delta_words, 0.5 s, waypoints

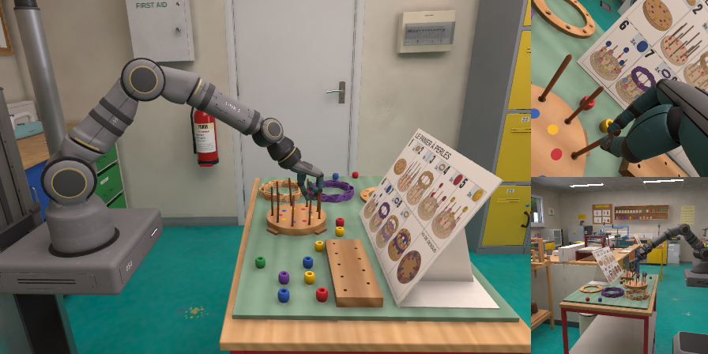R 111 378 898, 4 100 3, 100 -3 -6, 0, tips 13 30 104, 14 46 105, 6 37 58. Base. Camera 495, -1 33 94, 100 3 0

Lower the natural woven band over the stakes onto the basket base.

R right 1 up 1 near 1 open 7t500496500i499507500m500500502 B500500500
